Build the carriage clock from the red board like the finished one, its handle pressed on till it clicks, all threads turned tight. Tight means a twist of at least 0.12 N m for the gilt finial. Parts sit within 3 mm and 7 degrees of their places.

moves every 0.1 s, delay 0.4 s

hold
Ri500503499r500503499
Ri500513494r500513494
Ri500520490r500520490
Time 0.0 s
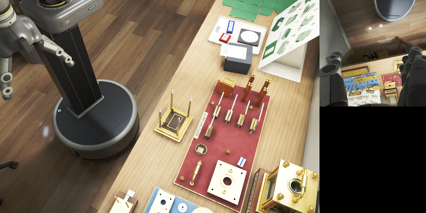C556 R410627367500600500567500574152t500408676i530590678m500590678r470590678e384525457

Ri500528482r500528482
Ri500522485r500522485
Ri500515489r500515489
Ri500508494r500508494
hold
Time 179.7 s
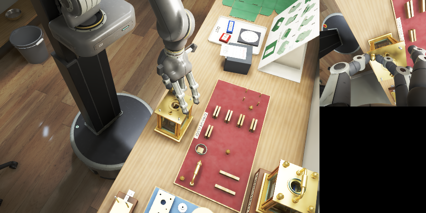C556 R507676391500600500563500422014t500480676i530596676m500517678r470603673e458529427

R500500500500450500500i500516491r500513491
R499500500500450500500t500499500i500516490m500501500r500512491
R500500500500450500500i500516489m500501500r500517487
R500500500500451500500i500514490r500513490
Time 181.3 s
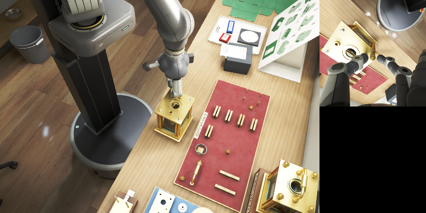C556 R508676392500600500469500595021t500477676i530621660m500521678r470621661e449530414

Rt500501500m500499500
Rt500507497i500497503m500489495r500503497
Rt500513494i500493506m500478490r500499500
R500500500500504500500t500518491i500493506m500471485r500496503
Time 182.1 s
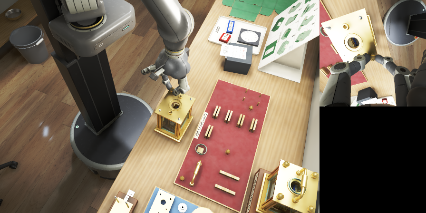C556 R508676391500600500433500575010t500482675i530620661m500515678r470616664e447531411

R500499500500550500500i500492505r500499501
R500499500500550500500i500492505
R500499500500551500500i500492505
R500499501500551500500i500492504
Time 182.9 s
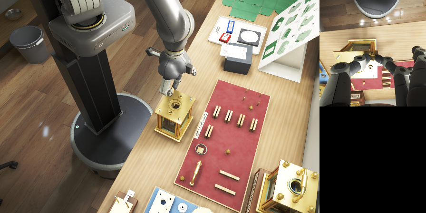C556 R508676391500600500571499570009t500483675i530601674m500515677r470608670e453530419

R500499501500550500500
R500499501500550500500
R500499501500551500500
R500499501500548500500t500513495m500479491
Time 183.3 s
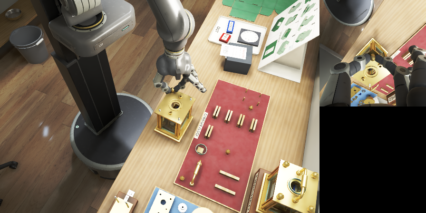C556 R508676391500600500600500500009t500483675i530595676m500515677r470608670e456529423

R500499500500532500500t500505498m500493497
R500499500500514500500t500499500m500501500
R500499500500502500500t500498500m500502500
R501499501500493500500t500497500m500503500
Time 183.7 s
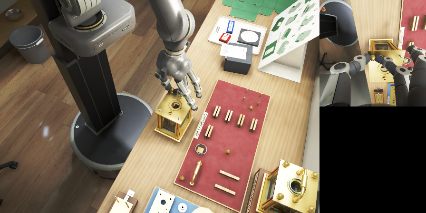C556 R507676391500600500572500430010t500482675i530594676m500515677r470608670e458529426

R500500500500476500500t500497500
R499500500500459500500i500502499m500503500r500501499
R499500500500451500500i500504498m500502500r500502499
R500500500500450500500t500499500i500514493r500509493
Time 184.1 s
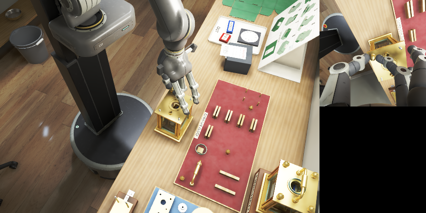C556 R508676392500600500566500425015t500480675i530594676m500518678r470608670e458529427

R500500500500450500500t500499500i500522488m500501500r500511492
R500500500500450500500t500499500i500520488r500510492
R500500500500450500500t500499500i500515490m500501500r500509493
R500500500500450500500i500509492r500505495
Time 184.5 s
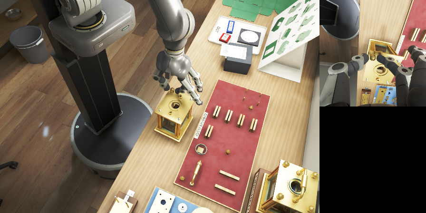C556 R507676391500600500597500475019t500478676i530597675m500520678r470609669e456529425

R500500500500450500500i500506494r500505496
R500500500500450500500i500504496r500505496
R500500499500451500500
R500500499500451500500
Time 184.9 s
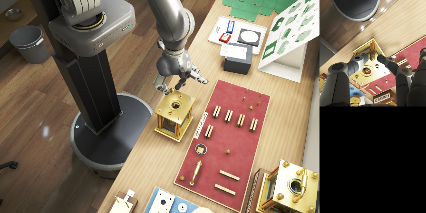C556 R508676392500600500581500558021t500477676i530620661m500521678r470620661e453529420

R500500500500450500500
R500500500500450500500
R500500500500451500500
R500500500500454500500t500504500m500496500
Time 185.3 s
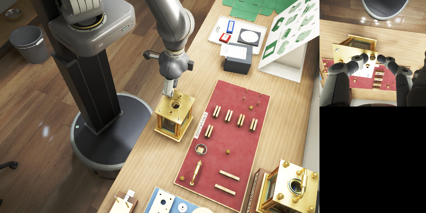C556 R508676391500600500517500598021t500477676i530624657m500521678r470624658e451530416

R500500500500468500500m500495500
R500500500500484500500t500504500m500495500
R500500500500494500500t500504500m500495500
R500500500t500504500m500499500
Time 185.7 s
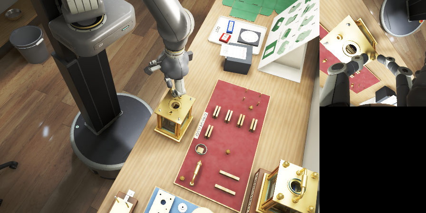C556 R508676391500600500445500584021t500477676i530624657m500521678r470625657e448531412

Rt500503499i500500501m500494498r500499501
Rt500509496i500496503m500483493r500496504
R500500500500504500500t500516493i500493506m500473487r500493506
R500500500500522500500t500517492i500493506m500472486r500491507
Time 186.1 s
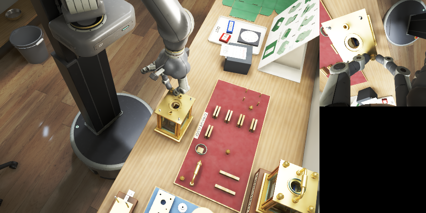C556 R508676391500600500433500574013t500481676i530624657m500517679r470625657e447531411

R500499500500541500500t500518492i500492506m500472486r500490507
R500499500500549500500i500492506r500493505
R500499500500551500500i500492506r500497502
R500499500500551500500i500492505
R500499500500551500500i500492505
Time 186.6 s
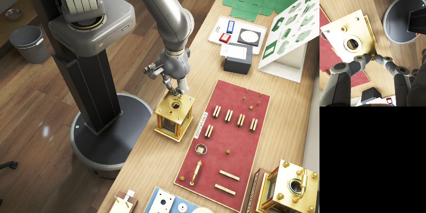C556 R508676391500600500445500583010t500482675i530619661m500515678r470617664e448531412

R500499500500551500500i500492505r500503498
R500499500500550500500i500492505r500503498
R500499500500550500500i500492504
R500499500500551500500
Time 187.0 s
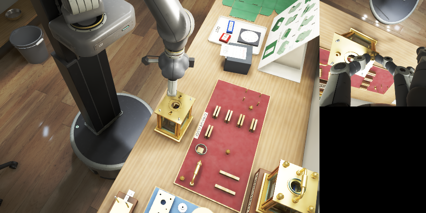C556 R508676391500600500519500598009t500482675i530610668m500515678r470605672e451530416

R500499500500551500500
R500499501500550500500i500496502
R500499501500550500500
R500499500500551500500
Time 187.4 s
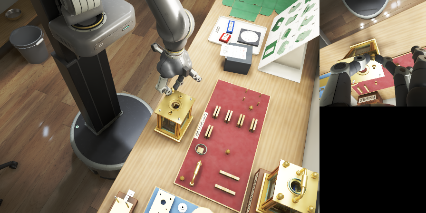C556 R508676391500600500588500547009t500482675i530599674m500515678r470605672e454529421

R500499500500551500500
R500499501500547500500t500513495m500479491r500502499
R500499501500532500500t500505498m500492497r500501500
R500499500500514500500t500499500i500501500m500501500
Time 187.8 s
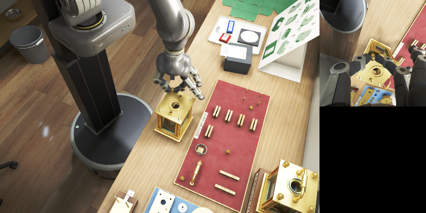C556 R507676391500600500598500481009t500482675i530595676m500515678r470605672e456529424

Rt500498500m500502500
R500499500500494500500t500497500m500503500
R500500500500475500500t500497500
R500500500500458500500i500501499m500503500r500502499
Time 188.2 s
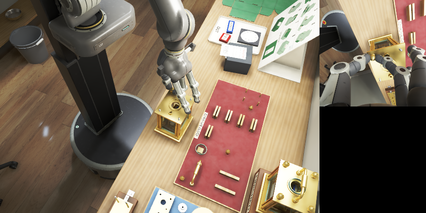C556 R507676391500600500563500423011t500482675i530594677m500516678r470606671e458529427

R500500500500451500500i500506496r500505497
R500500500500450500500t500499500i500515491r500508494
R499500500500450500500t500499500i500522486m500501500r500507495
R499500500500450500500t500499500i500519488m500501500r500512490
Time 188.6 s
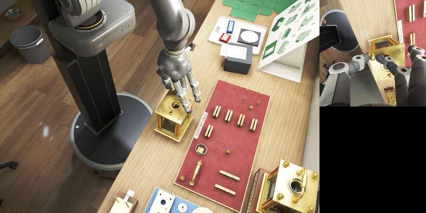C556 R508676391500600500580500441017t500479676i530595677m500519678r470605672e457529426

R500500500500450500500t500499500i500515489r500512491
R500500500500451500500i500509493
R500500500500451500500
R500500500500450500500r500505496
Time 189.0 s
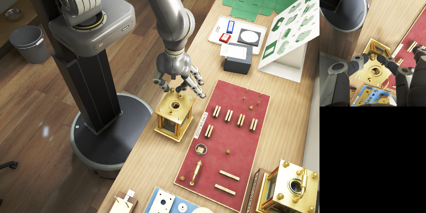C556 R508676391500600500600500504020t500478676i530608669m500521678r470609670e455529423

R500500500500450500500r500505495
R500500500500450500500i500501499
R500500500500451500500r500504496
R500500500500451500500
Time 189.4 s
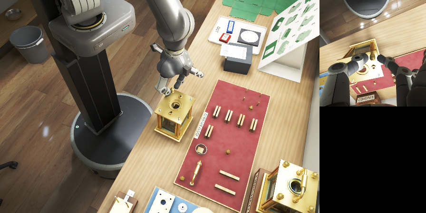C556 R508676392500600500561500579021t500477676i530623658m500521678r470620661e452530419

R500500500500450500500
R500500500500453500500t500504500m500495500
R500500500500468500500
R500500500500485500500t500504500m500495500r500504496
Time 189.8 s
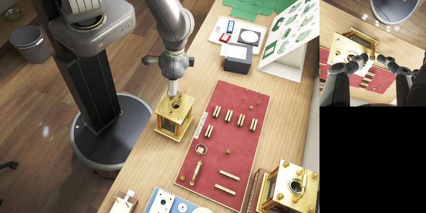C556 R508676392500600500488500599021t500477676i530624657m500521678r470620661e449530414

R501500500500494500500t500504500m500494500
Rt500499500m500498500
Rt500506498i500498502m500489496r500503497
Rt500512495i500493506m500479490r500499500
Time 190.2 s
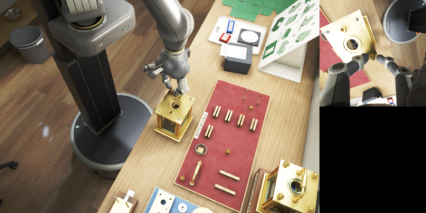C556 R507676391500600500435500576015t500479676i530624657m500518678r470621661e447531411

R500500500500504500500t500518492m500471485r500496503
R500500499500522500500i500492506r500494504
R500499500500541500500t500518493i500492506m500472486r500496503
R500499500500550500500t500517493i500492506r500498502
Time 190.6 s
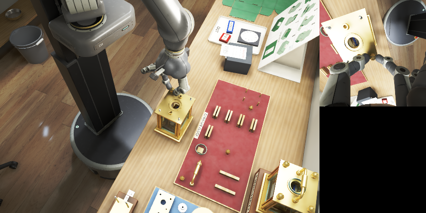C556 R508676392500600500433500574012t500481675i530624658m500516678r470619662e447531411

R500499500500551500500i500492505
R500499500500551500500i500492505r500500499
R500499500500551500500i500492505r500499500
R500499500500550500500i500492505r500497502
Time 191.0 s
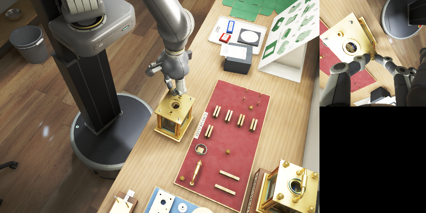C556 R508676392500600500461500592009t500482675i530615664m500515678r470609670e449531413

R500499500500550500500i500492505r500493504
R500499500500551500500
R500499500500551500500i500496502r500496502
R500499501500550500500r500497502
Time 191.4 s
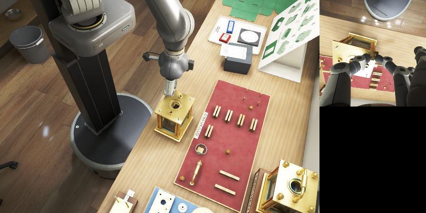C556 R508676391500600500547500588009t500482675i530605671m500515678r470608670e452530418

R500499501500550500500i500499500r500497501
R500499501500551500500
R500499501500551500500i500498500r500499500
R500499501500550500500r500497501
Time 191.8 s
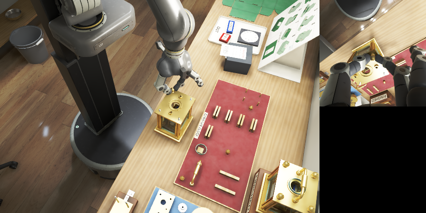C556 R508676391500600500596500529009t500482675i530598675m500515678r470602674e455529422

R500499501500547500500t500513495m500478490
R500499501500532499500t500504498i500501500m500492497r500499500
R500499501500515499500t500499500i500502500m500501500r500502499
R500499501500503500500t500498500m500502500r500502499
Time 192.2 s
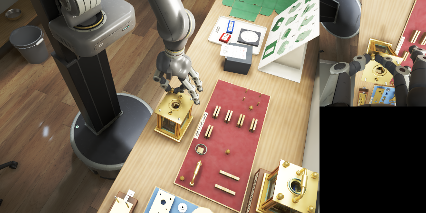C556 R508676391500600500592500461009t500482675i530597675m500515678r470598675e457529425

R500500500500493500500t500497500m500503500
R500500500500475500500t500497500
R500500500500458500500t500497500
R500500500500451500500i500508496m500503500r500508496
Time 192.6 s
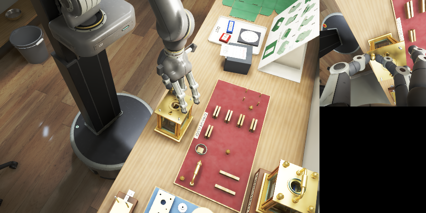C556 R507676391500600500562500422012t500481675i530597676m500516678r470597675e458529427

R500500500500450500500i500516491r500515491
R499500500500451500500i500520487r500516490
R499500500500451500500i500517488r500516489
R500500500500450500500t500499501i500512490r500512492
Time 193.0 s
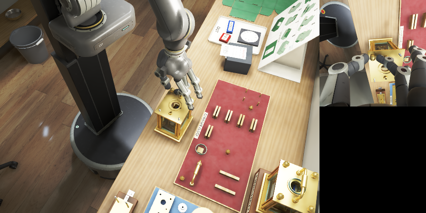C556 R508676391500600500590500457018t500478675i530597676m500519678r470598675e456529425

R500500500500450500500i500508493r500509493
R500500500500450500500r500505495
R500500500500450500500i500505496r500503497
R500500499500451500500
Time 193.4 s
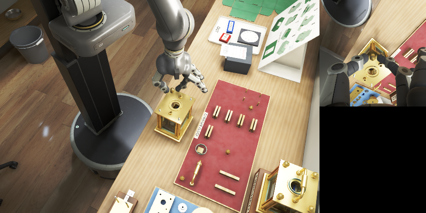C556 R507676392501600500595499532021t500477675i530618663m500521678r470617663e454529421

R500500499499451500500
R500500500499450500500
R500500501500450500500
R500500500500451500500
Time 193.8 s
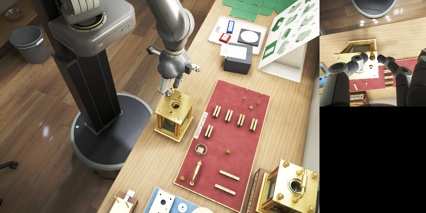C556 R508676392500600500545500590022t500476676i530622660m500521678r470624657e451530417

R500500499500454500500t500505500m500495500
R500500500500468500500t500506500
R500500500500484500500m500494500
R500500501500494500500t500506500m500494500
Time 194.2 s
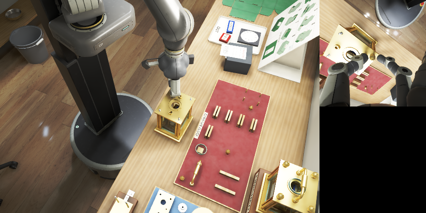C556 R508676392500600500479500598022t500476676i530625657m500521678r470624657e449530415

Rt500504499m500495498
R500500500t500510495i500497503m500485493r500496504
Rt500517492i500493506m500475487r500493506
R500500500500504500500t500519491i500493506m500472486r500493506
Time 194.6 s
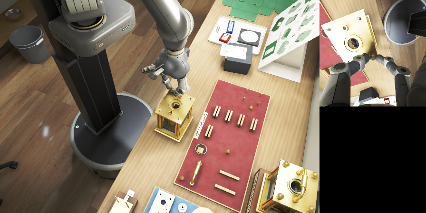C556 R507676391500600500434500575014t500480676i530625657m500518679r470624657e447531411

R500499500500522500500i500492506m500472486r500492506
R500499500500541500500i500492506r500492506
R500499500500549500500i500492506r500492506
R500499500500551500500i500492505r500492505
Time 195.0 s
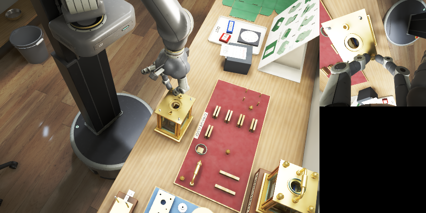C556 R508676391500600500434500575010t500482676i530621661m500515678r470620661e447531411

R500499500500551500500i500492505r500492505
R500499500500550500500i500493504r500492505
R500499500501551500500i500492504r500492505
R500499500501551500500i500493504r500492504
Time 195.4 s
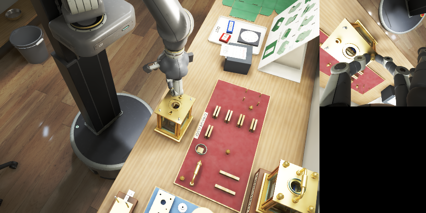C556 R508676391500600500490500599009t500483675i530612668m500515678r470611667e450530416

R500499500500550500500i500494503r500495502
R500499501500550500500i500495502r500497501
R500499501500551500500r500496501
R500499500500551500500i500497501
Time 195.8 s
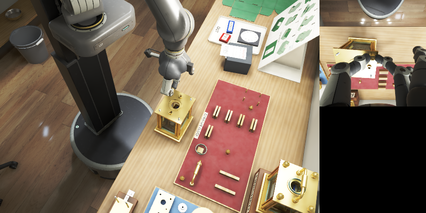C556 R508676391500600500564500577009t500483675i530602673m500515678r470602673e453530419

R500499500500550500500
R500499501500550500500
R500499500500551500500
R500499500500548500500t500514494m500478490
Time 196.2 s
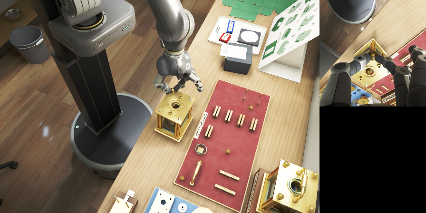C556 R507676391500600500598500519009t500483675i530596675m500515678r470597675e455529422

R500499500500532500500t500505498m500492497
R500499500500514500500t500499500m500501500
R500499500500503500500t500498500m500502500
R500499501500494500500t500497500m500503500
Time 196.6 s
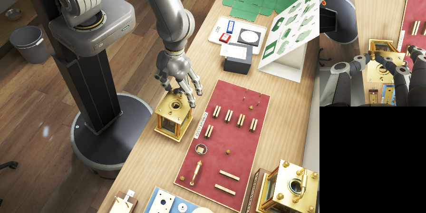C556 R507676391500600500577500437009t500483675i530595676m500515678r470594676e458529426

R500500500500475500500t500496500m500503500
R500500500500458500500i500502499m500503500r500502499
R500500500500451500500i500510495r500510495
R500500500500450500500i500519489r500516492
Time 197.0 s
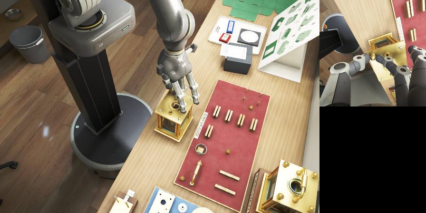C556 R507676391500600500562500422013t500481676i530595676m500517678r470594676e458529427

R499500500500450500500i500520488m500501500r500521488
R500500500500450500500i500518488r500516490
R500500500500451500500i500512491r500513490
R500500500500451500500i500507494r500509493
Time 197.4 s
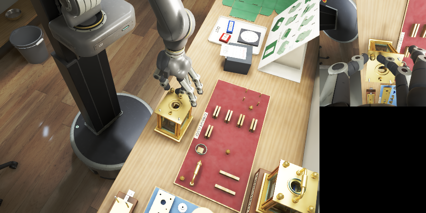C556 R508676391500600500597500475020t500477676i530600673m500521678r470599674e456529424

R500500500500450500500t500499500i500504497r500507495
R500500500500450500500
R500500500500451500500r500501499
R500500499500451500500
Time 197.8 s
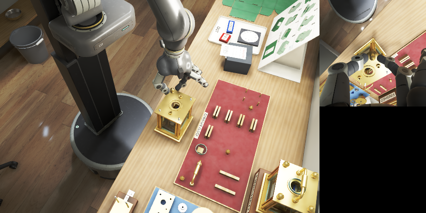C556 R508676392500600500587500550021t500477676i530621660m500521678r470619661e454529420

R500500499500450500500r500502498
R500500500500450500500
R500500500500450500500
R500500500500454500500t500504500m500495500
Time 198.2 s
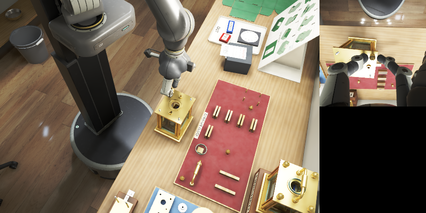C556 R508676392500600500527500596022t500476676i530624657m500521678r470623659e451530417

R500500500500469500500t500505500
R500500500500484500500t500505500m500495500
R500500501500494500500t500505500m500494500
Rt500505500m500499500
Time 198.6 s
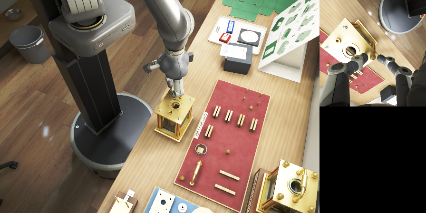C556 R508676391500600500452500588022t500476676i530624657m500521678r470622659e448531412

Rt500504499m500494498r500502498
Rt500510495i500495504m500483492r500499501
R500500500500504500500t500517492i500493506m500473486r500495504
R500500500500522500500t500518491i500493506m500471485r500492506
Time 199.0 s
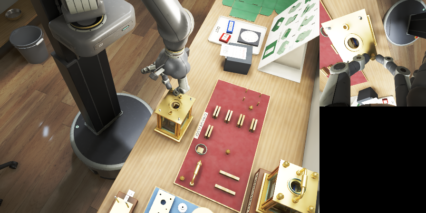C556 R508676392500600500433500574013t500481676i530624657m500517679r470622659e447531411

R500499500500541500500t500518492i500492506r500491507
R500499500500549500500i500492506m500472486r500492506
R500499500500550500500i500492506r500492505
R500499500500551500500i500492505r500494504
